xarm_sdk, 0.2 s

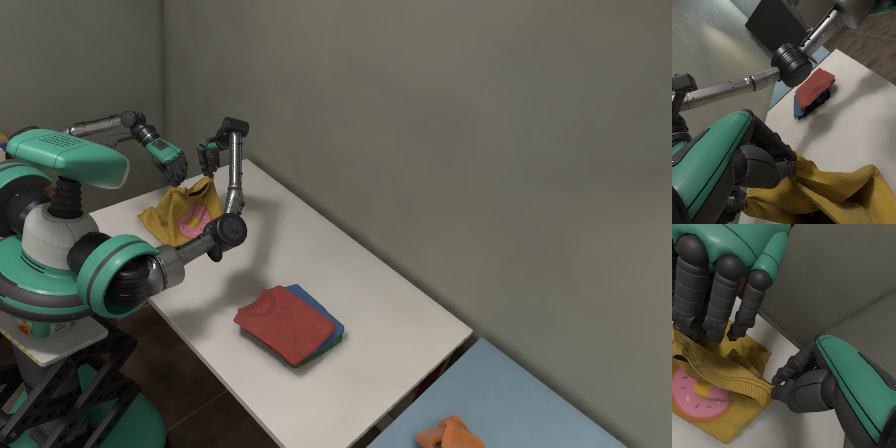R 595 10 199, -2 -7 -100, 10 99 -8, 0, tips 16 38 125, 22 53 126, 3 52 125, -13 47 122, -28 49 110. L 468 26 210, 11 -39 -91, 8 92 -38, 0, tips 15 -40 125, 22 -51 126, 5 -47 126, -13 -47 122, -28 -49 109. Base. Camera -484 -974 1197, 72 33 -61, 54 -82 18
right.set_servo_cartesian([594.7, 9.8, 199.4, -175.7, -0.5, 174.3])
right.set_gripper_position(0)
right.move_thumb(15.7, 38.3, 125.3)
right.move_index(21.6, 52.6, 126.3)
right.move_middle(3.0, 51.7, 125.3)
right.move_ring(-12.7, 47.2, 121.8)
right.move_little(-28.0, 48.7, 109.6)
left.set_servo_cartesian([467.7, 26.0, 209.5, -157.4, 7.7, 178.0])
left.set_gripper_position(0)
left.move_thumb(15.3, -39.6, 125.0)
left.move_index(21.5, -50.9, 125.9)
left.move_middle(4.8, -47.2, 125.6)
left.move_ring(-12.6, -47.2, 121.9)
left.move_little(-27.9, -49.3, 109.3)
base.move(0.0, 0.0, 0.0)

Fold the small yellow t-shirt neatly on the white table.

right.set_servo_cartesian([610.3, 6.3, 198.0, -175.5, -0.2, 174.3])
right.move_thumb(21.4, 82.5, 99.6)
right.move_index(18.1, 26.0, 113.2)
right.move_middle(4.9, 39.6, 118.6)
right.move_ring(-12.7, 47.9, 121.8)
right.move_little(-27.8, 49.1, 109.6)
left.set_servo_cartesian([484.4, 23.2, 207.1, -157.5, 8.7, 178.5])
left.move_thumb(20.9, -82.3, 99.7)
left.move_index(18.5, -25.3, 112.9)
left.move_middle(5.6, -35.3, 118.6)
left.move_ring(-12.6, -47.9, 121.8)
left.move_little(-27.9, -50.0, 109.2)
base.move(0.0, 0.1, 0.0)
